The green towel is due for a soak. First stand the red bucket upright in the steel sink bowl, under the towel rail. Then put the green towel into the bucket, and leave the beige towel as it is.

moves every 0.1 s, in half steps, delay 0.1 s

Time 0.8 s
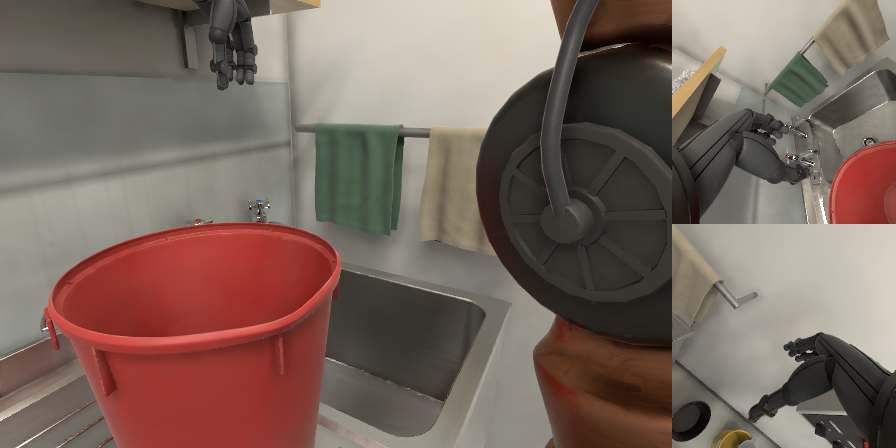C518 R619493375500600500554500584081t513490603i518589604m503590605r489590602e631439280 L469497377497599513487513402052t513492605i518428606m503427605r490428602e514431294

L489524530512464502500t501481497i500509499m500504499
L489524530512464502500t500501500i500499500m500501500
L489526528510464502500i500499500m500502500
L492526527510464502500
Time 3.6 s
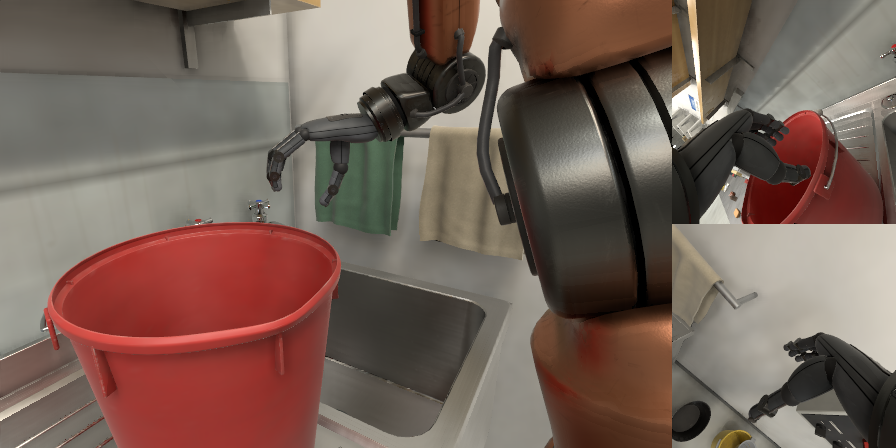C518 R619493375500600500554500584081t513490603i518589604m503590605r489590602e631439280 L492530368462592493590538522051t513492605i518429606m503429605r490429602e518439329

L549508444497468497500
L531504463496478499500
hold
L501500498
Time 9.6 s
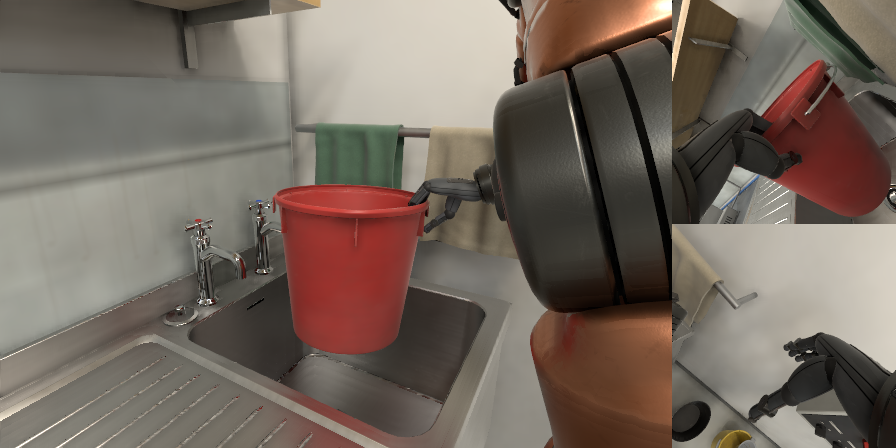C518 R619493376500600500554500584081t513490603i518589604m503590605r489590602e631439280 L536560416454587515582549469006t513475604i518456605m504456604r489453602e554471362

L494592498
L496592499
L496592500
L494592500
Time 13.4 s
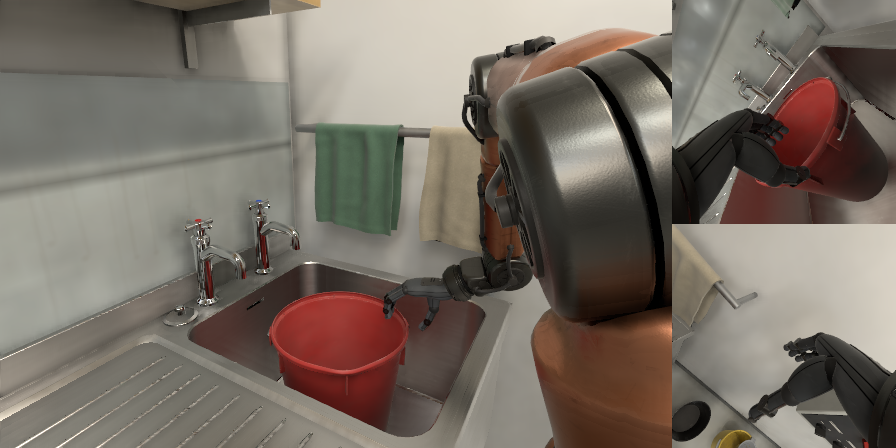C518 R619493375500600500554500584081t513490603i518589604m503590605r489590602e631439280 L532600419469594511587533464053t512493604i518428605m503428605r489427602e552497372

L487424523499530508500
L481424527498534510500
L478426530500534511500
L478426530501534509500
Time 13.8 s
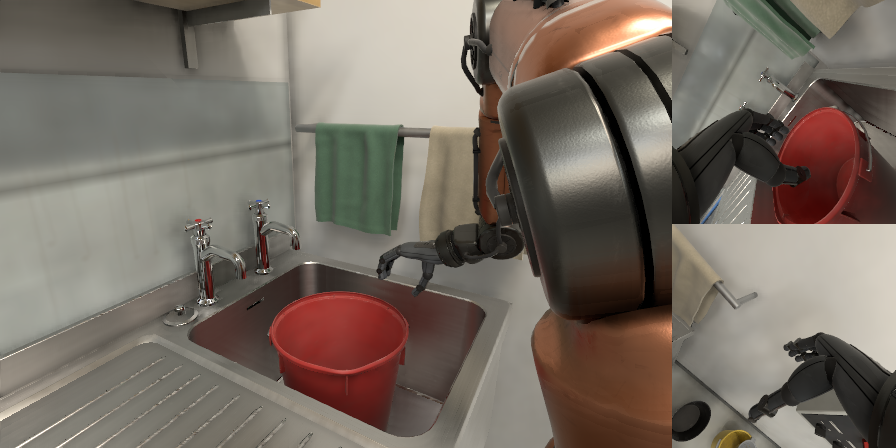C518 R619493375500600500554500584081t513490603i518589604m503590605r489590602e631439280 L528583425466592519573539444053t512493604i518428605m503428605r489427602e549483368

L478426530498534510500
L477424532498534510500
L477424532501534509500
L478426530501534509500
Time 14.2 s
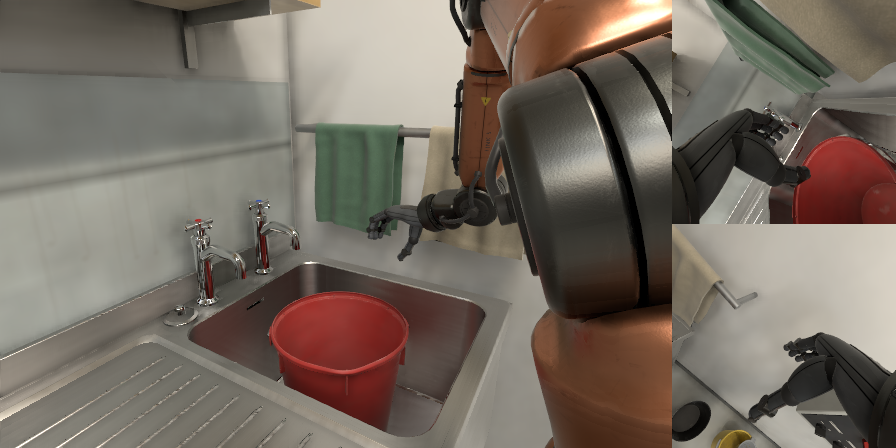C518 R619493375500600500554500584081t513490603i518589604m503590605r489590602e631439280 L524567432465590527553543427053t512493604i518428605m503428605r489427602e543469363

L478426530500534511500
L477426532500536511500
L477424532498536510500
L477424532499534508500
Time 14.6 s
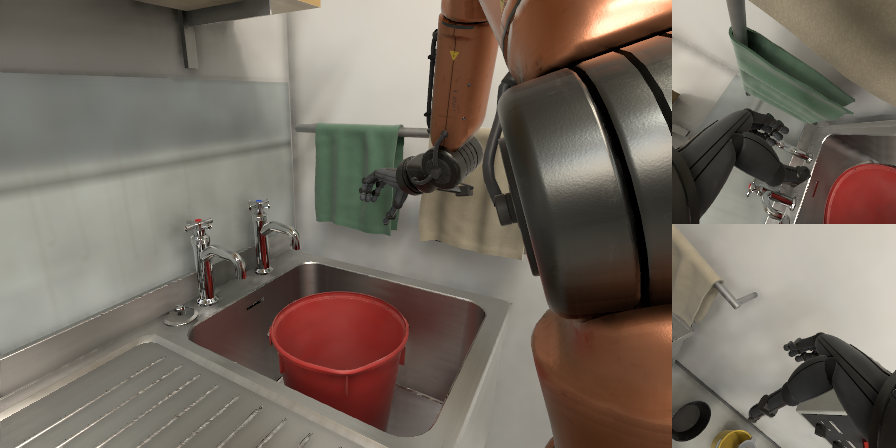C518 R619493375500600500554500584081t513490603i518589604m503590605r489590602e631439280 L519550440467587536528545416053t512493604i518428605m503428605r489427602e535459357

L477424532501534509500
L477424532501534509500
L477424532501534509500
L478424530501534509500
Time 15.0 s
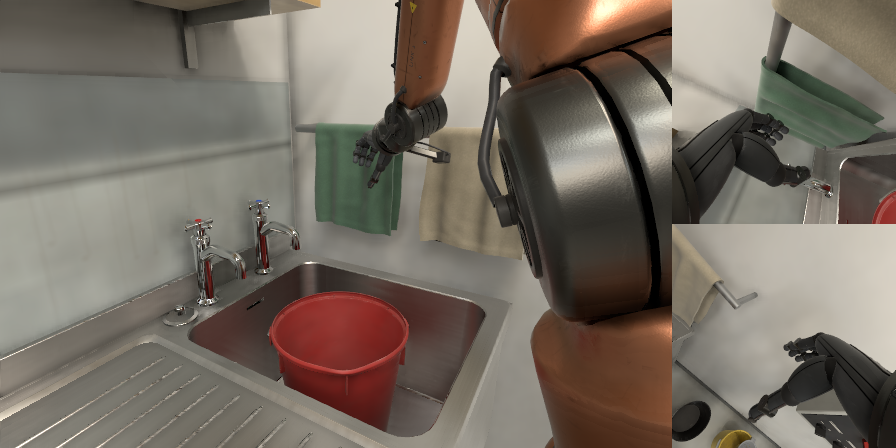C518 R619493375500600500554500584081t513490603i518589604m503590605r489590602e631439280 L514534447471585544502546411053t512493604i518428605m503428605r489427602e525452350

L478426530501536509500
L479430533498536510500
L481436533498534510500
L489448530501530509500
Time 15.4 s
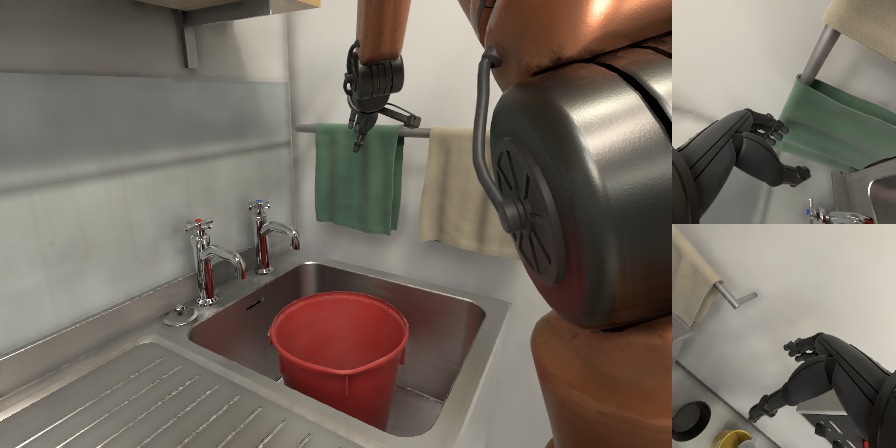C518 R619493375500600500554500584081t513490603i518589604m503590605r489590602e631439280 L510519454477584550476545414053t512493604i518428605m503428605r489427602e514450345

L492460527502526507500
L497466535500522506500
L503470555500518504500
L510476570500516504500
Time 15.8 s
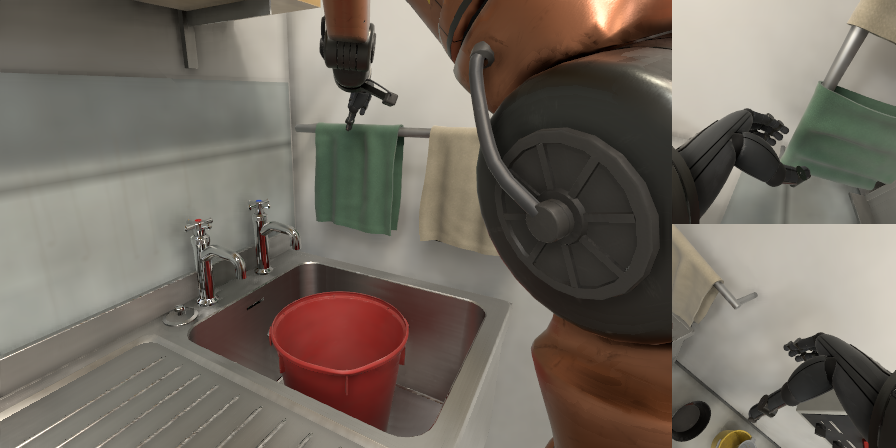C518 R619493375500600500554500584081t513490603i518589604m503590605r489590602e631439280 L509511463482583553459543419053t512493604i518428605m503428605r489427602e501458347

L515488574501514503500
L517498562501512503500
L511500532
L505498508
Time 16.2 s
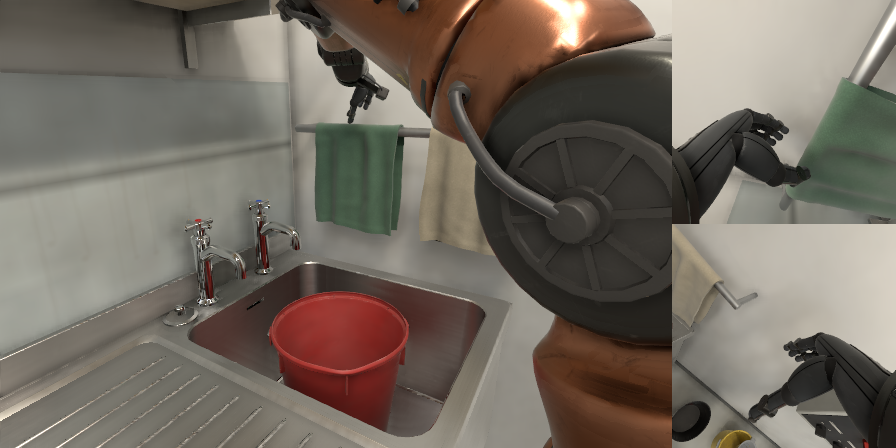C518 R619493376500600500553500584081t513490603i518589604m503590605r489590602e631439280 L511510476484583554452541422053t512493604i518428605m503428605r489427602e498474356

hold
L501498498
hold
hold
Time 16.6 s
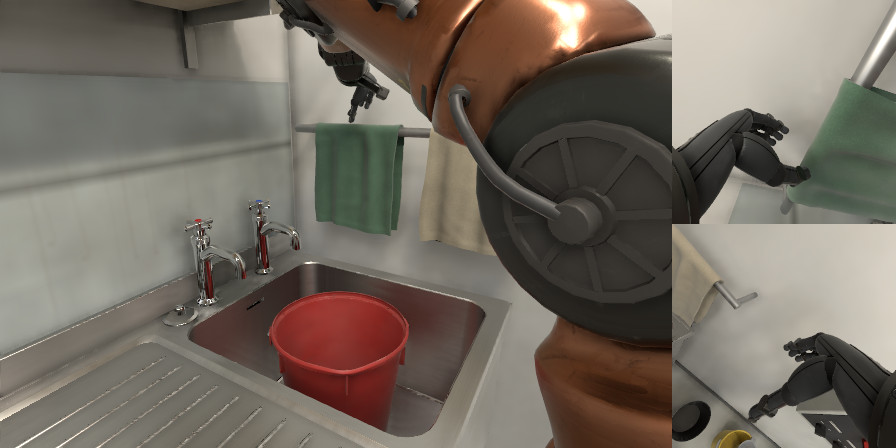C518 R619493375500600500554500584081t513490603i518589604m503590605r489590602e631439280 L511510476484582554452542423053t512493604i518428605m503428605r489427602e498474357

L501510498
L500526496503500499500t500496500i500503500m500502500r500503500
L501534498t500495500i500505500m500505500r500505500
L503532503
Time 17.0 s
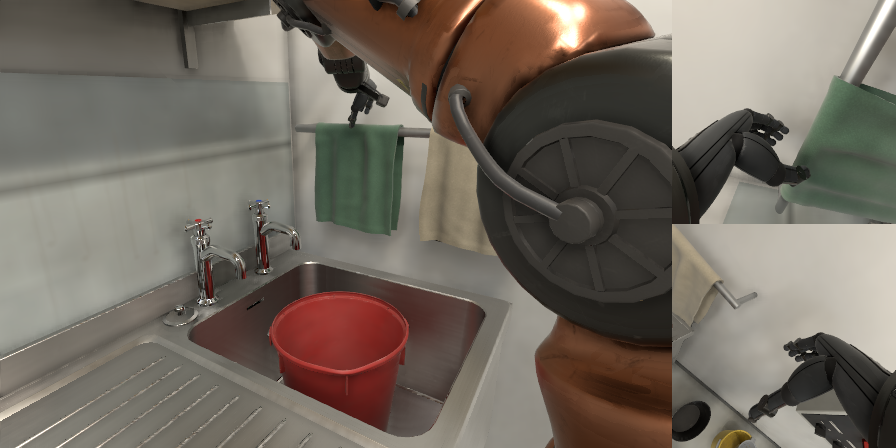C518 R619493375500600500554500584081t513490603i518589604m503590605r489590602e631439280 L511515476485582555452543423048t513491604i518430605m503430605r489430602e497475357

L506528507t500496500i500501500m500501500
L505524508t500499500i500501500m500501500
L504516506t500496500i500503500m500501500
Lt501491500i500506500m500503500
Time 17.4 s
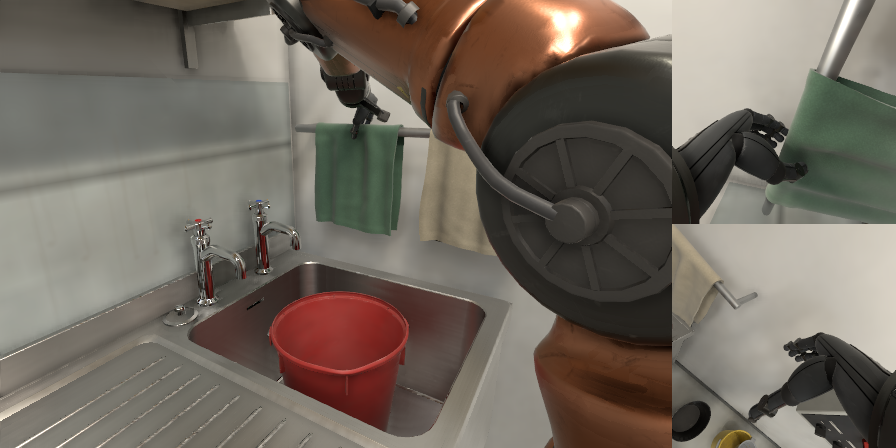C518 R619493375500600500554500584081t513490603i518589604m503590605r489590602e631439280 L513520477485582555452543423042t513488604i518433605m503432605r489432602e498478359

Lt500501500i500501500m500501500
Lt500499500i500502500m500502500r500502500
Lt499497500i500505500m500505500r500505500
L500500500t500497500i500505500
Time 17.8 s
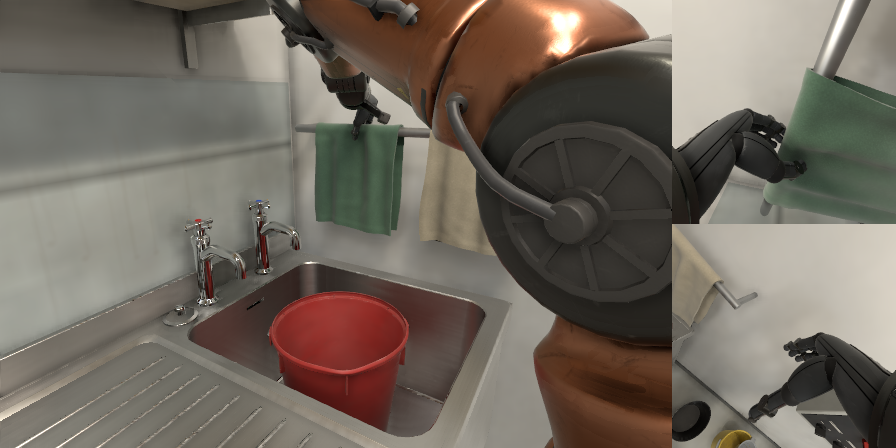C518 R619493375500600500554500584081t513490603i518589604m503590605r489590602e631439280 L513520477485582555452543423036t513484604i518437605m503435605r489434602e498478359

Lt500496500i500505500m500505500r500505500
Lt500497500i500505500m500505500r500505500
Li500505500m500505500r500505500
Lt500497500i500505500m500505500r500505500
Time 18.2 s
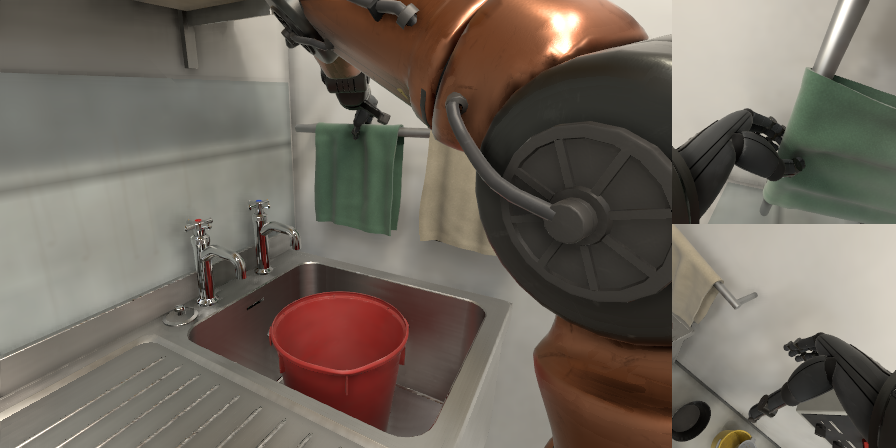C518 R619493375500600500554500584081t513490603i518589604m503590605r489590602e631439280 L513520477485582555452543423026t513481604i518443605m503442605r489440602e498478359

Lt500496500i500505500m500505500r500505500
Li500506500m500505500r500505500
Lt500495500i500507500m500505500r500505500
Lt500499500i500508500m500506500r500505500
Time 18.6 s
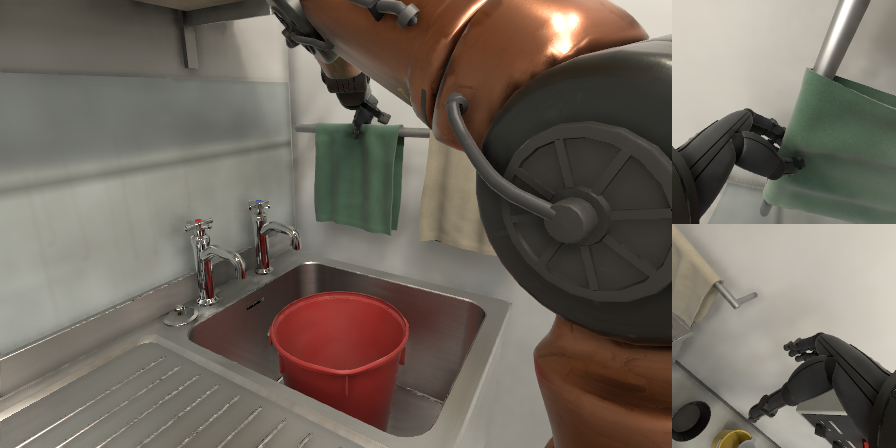C518 R619493375500600500554500584081t513490603i518589604m503590605r489590602e631439280 L513520477485582555452543423023t513481605i518446606m503445606r489446602e498478359

Li500509499m500507500r500505500
Li500505498m500507499r500506500
Lt500494499i500508498m500504498r500510499
L497502497t501488498i499511497m501505497
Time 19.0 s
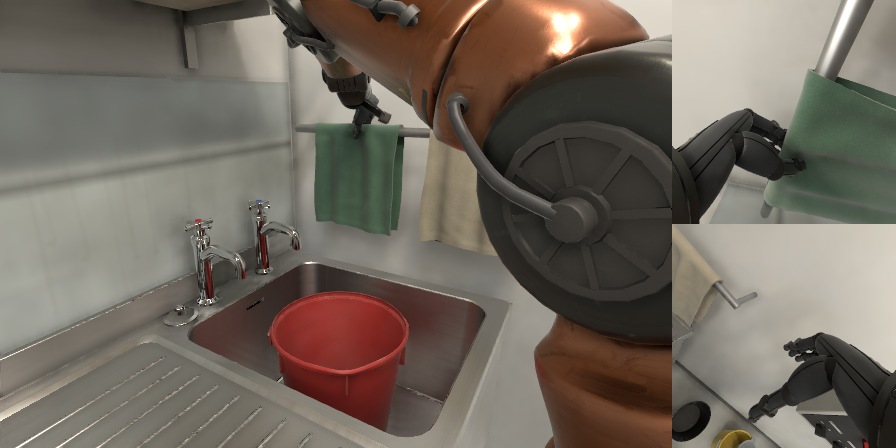C518 R619493376500600500554500584081t513490603i518589604m503590605r489590602e631439280 L513520478485582556452543424023t512483605i518448607m503447607r489449603e499478359

Lt501482496i499513496m501506497r501505498
Lt502479495i499514495r502507497
hold
Lr501506498
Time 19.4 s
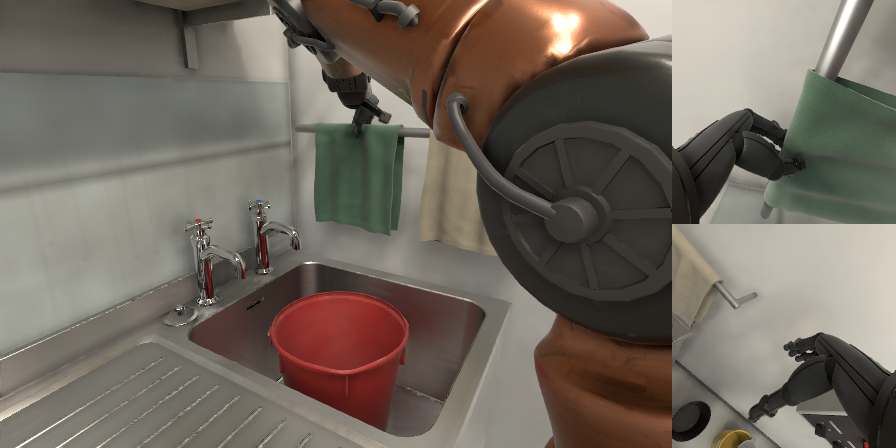C518 R619493376500600500554500584081t513490603i518589604m503590605r489590602e631439280 L513520478485582556452543424021t512482605i519450607m504447606r489450604e499478359

hold
Lm500506497
hold
L496500494
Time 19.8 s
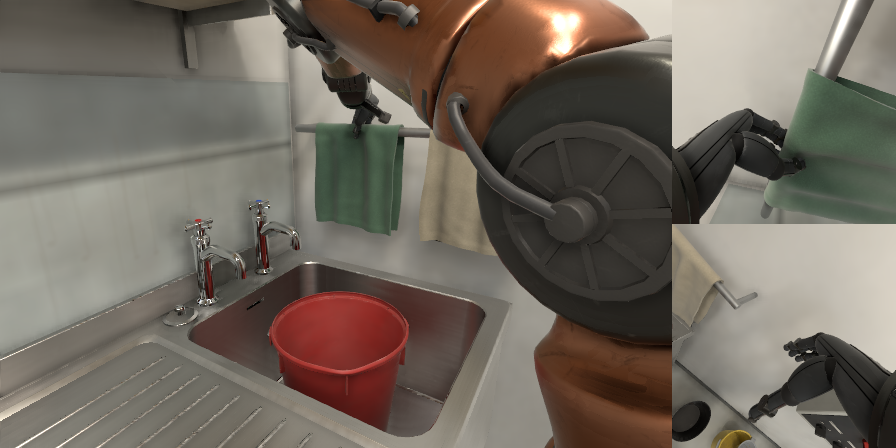C518 R619493376500600500554500584081t513490603i518589604m503590605r489590602e631439280 L513520478485582556452543424021t512482605i519450607m503447606r489449604e499478359

L495494492
L493486491
L492480488
L490474486
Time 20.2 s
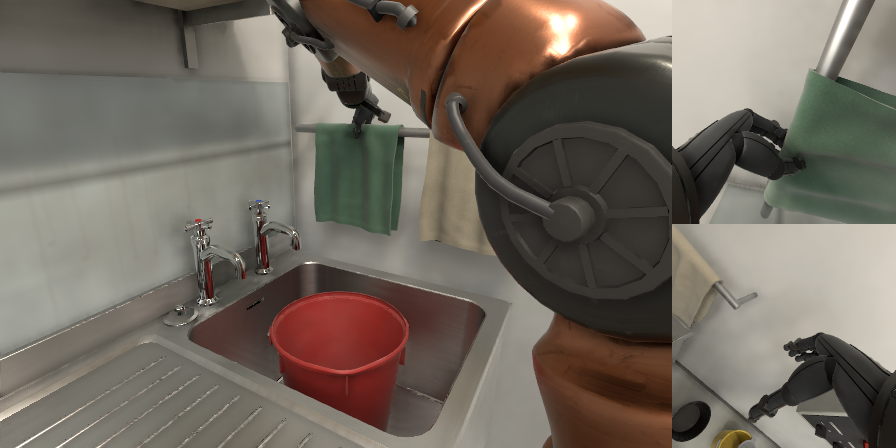C518 R619493376500600500554500584081t513490603i518589604m503590605r489590602e631439280 L513519477485582555452542423022t513482605i519449607m503447606r489450604e498477358

L489470483i498515495
L491468484
L493468489m500502500
L496456494m500502500r500501500
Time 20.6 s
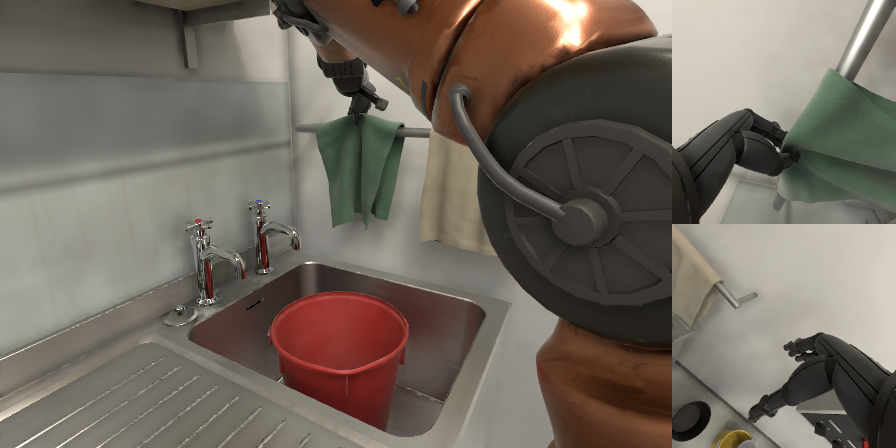C518 R619493375500600500553500584081t513490603i518589604m503590605r489590602e631439280 L511512474485582555452543423004t513471603i518456605m504453604r490455602e497473355

L495448492i499509497
L495454490t501491497m500503500
L496474492i499510497r500501500
Lt501490497
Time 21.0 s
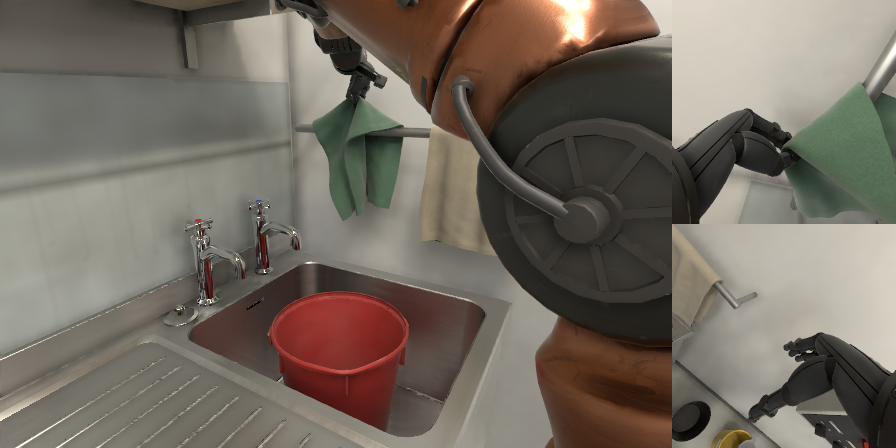C518 R619493375500600500554500584081t513490603i518589604m503590605r489590602e631439280 L510504473485582555452543423003t513471603i518457605m503454604r490456602e497470353

Lt501489497i498510497m500503499
Lt501488496i498510496m500503499r500501500
Lm500503499
L489484489501496498500t502479492i498515493m500506498r500502499
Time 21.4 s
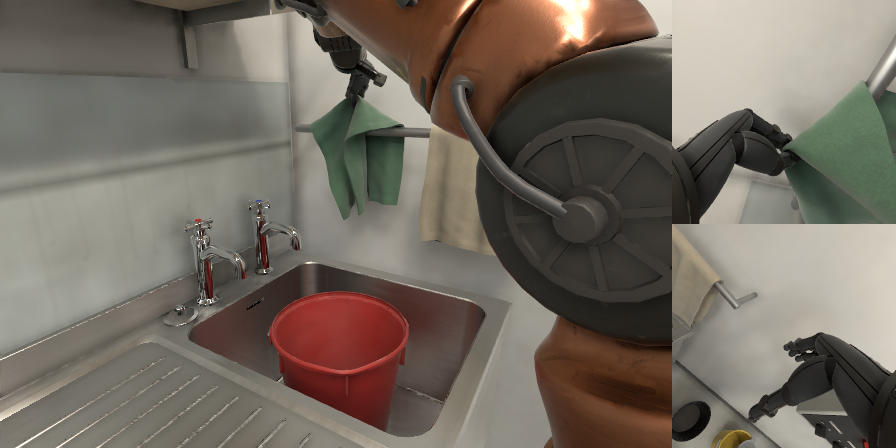C518 R619493375500600500554500584081t513490603i518589604m503590605r489590602e631439280 L510504473485582555452543423003t513472604i518458606m503455604r490457602e497470353

L471464476502490494500t503475489i498518492m501507497r501503499
L457448460504486491500t503474489
L452440452505484487500t503473488i497518491m501507497
L457448443506482485500i497518491m500507497
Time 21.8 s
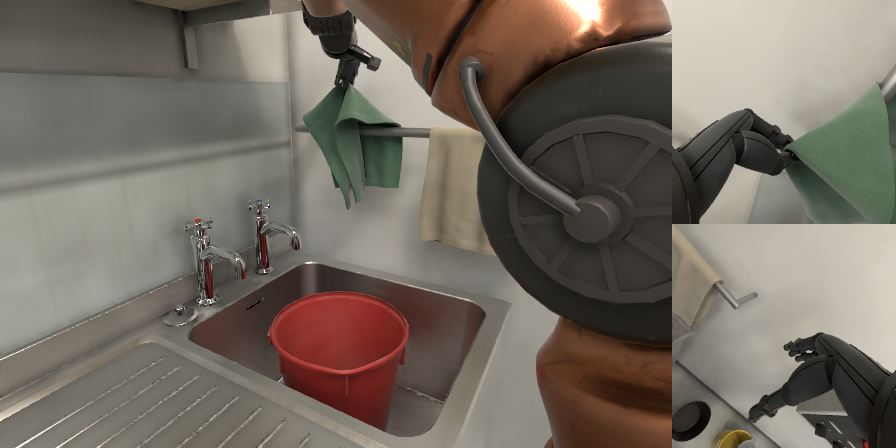C518 R619493375500600500554500584081t513490603i518589604m503590605r489590602e631439280 L502494466485581556463548420001t513471604i518458605m504457604r490460601e495461344

L469466435506480485500
L485486432504478484500t503473487i497520490
L496498437504478482500m501508496
L501506441506476483500t503472487
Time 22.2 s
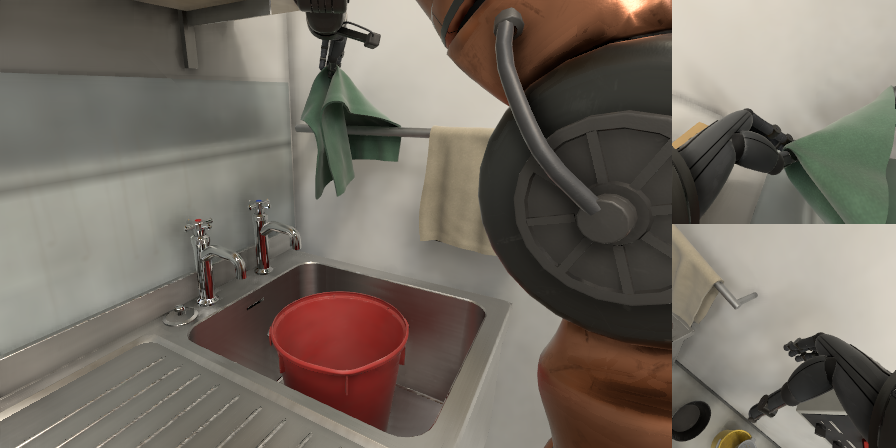C518 R619493375500600500554500584081t513490603i518589604m503590605r489590602e631439280 L498490452486581557482555418001t513471604i519458606m504457605r490460601e502446331

L501516434507474481500
L501526428508470479500
L501540430507470481500
L502556439504472482500
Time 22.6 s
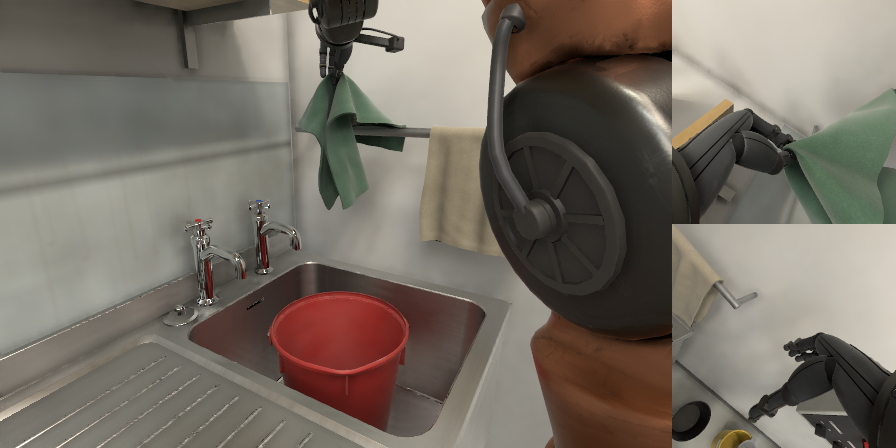C518 R619493375500600500554500584081t513490603i518589604m503590605r489590602e631439280 L499495437485579559508561421001t512471604i519458605m505456605r490460601e510438322

L503572452500480487500
L505582463496490492500m499509496
L505590476493496495500
L501596485491498496500
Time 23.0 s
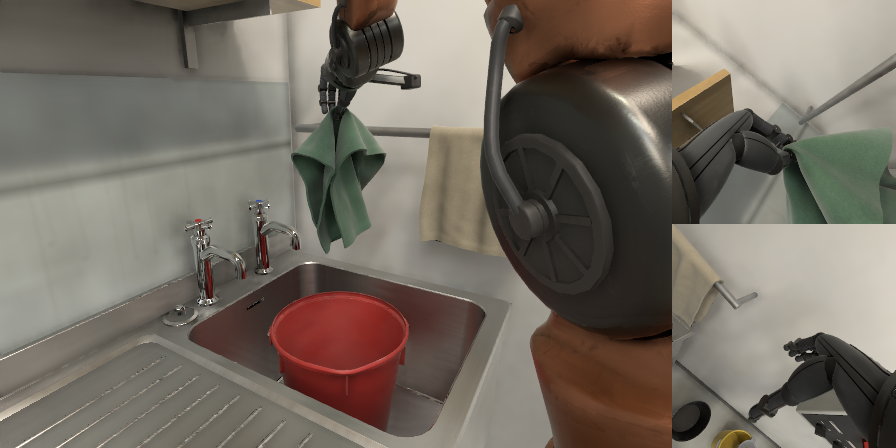C518 R619493375500600500554500584081t513490603i518589604m503590605r489590602e631439280 L500513429485581557520559421001t511471604i519458605m504457605r490460601e509439325

L500598494493500497500e484534554
L501598498493500497500e481542557
L500598500493500497500
L501596503494500498500
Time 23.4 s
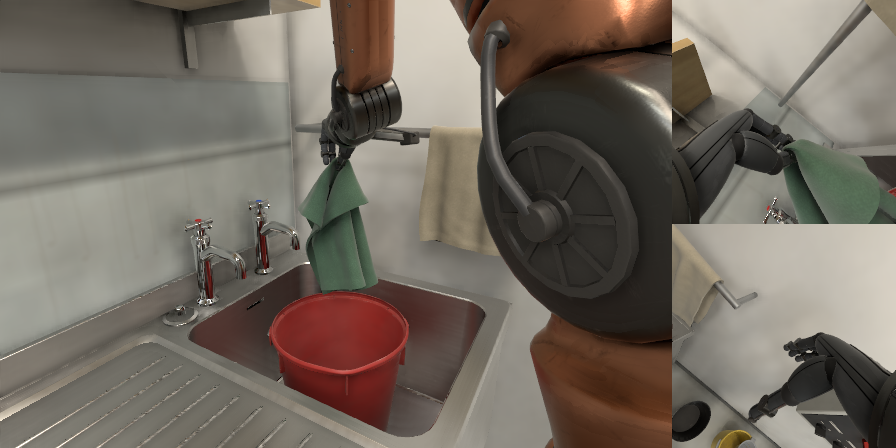C518 R619493375500600500554500584081t513490603i518589604m503590605r489590602e631439280 L500535427487585552521553418001t511471604i519458605m504457605r490460601e506448337

L499596502494500500500
L498596499492500499500
L501596498493500497500
L500596500494500498500
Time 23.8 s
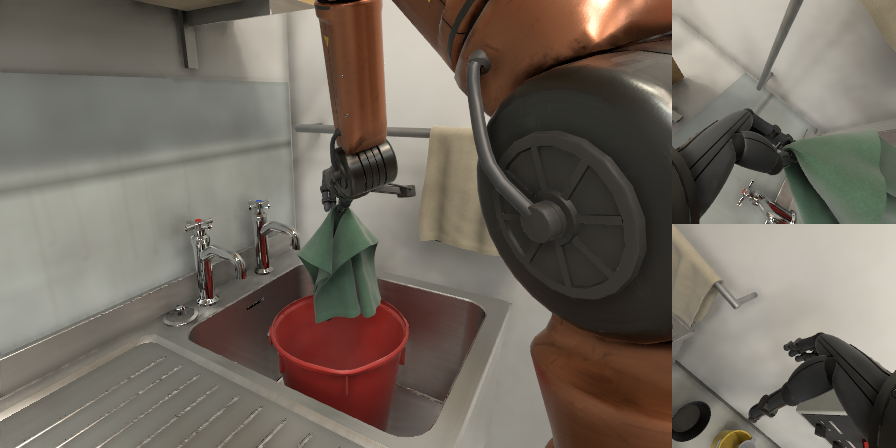C518 R619493375500600500554500584081t513490603i518589604m503590605r489590602e631439280 L500557428488587547522549415000t511471604i519459605m504457605r490460601e503461350

L500598500494500498500
L500596500493500497500
L501596498492500499500
L501594498494500500500t505471487
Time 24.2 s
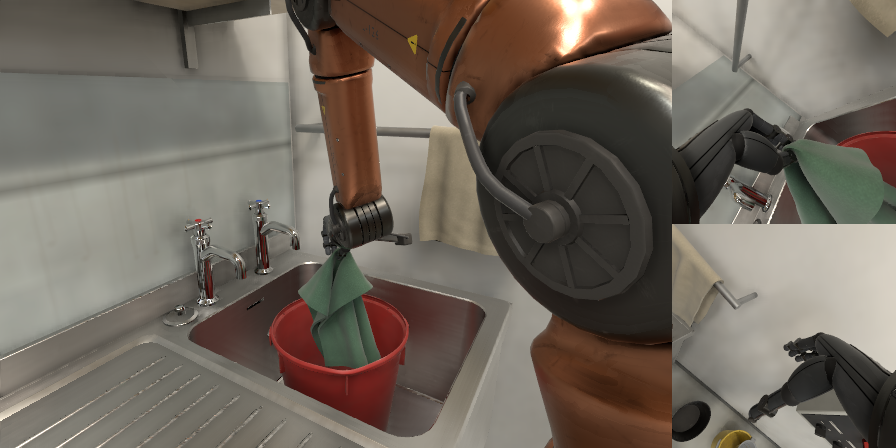C518 R619493375500600500554500584081t513490603i518589604m503590605r489590602e631439280 L500579427489590542523544413000t511471604i519459605m504457605r490460601e502477360

L501586496493500497500e489568524
L502576494491500496500
L500570494490500498500
L503570493490500498500m500509495
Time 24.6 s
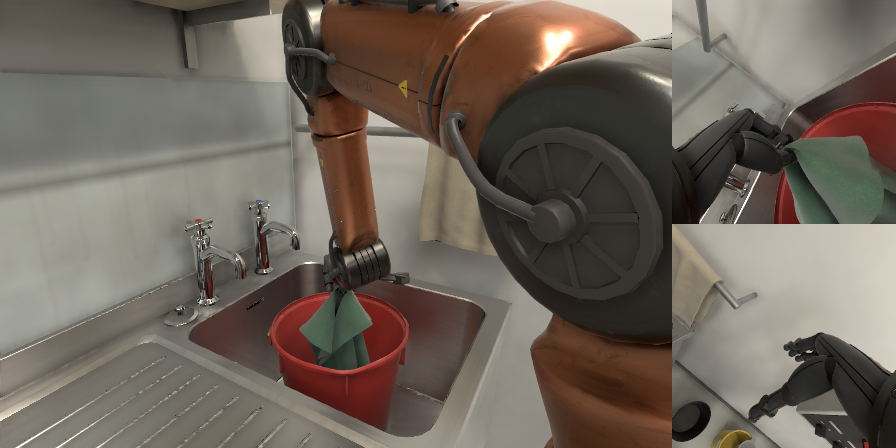C518 R619493375500600500554500584081t513490603i518589604m503590605r489590602e631439280 L500597426490593536523538410000t511471604i519458605m504457605r490460601e501491365

L501570492490500498500
L501570492491500496500
L502570490491500496500
L502570490488500498500
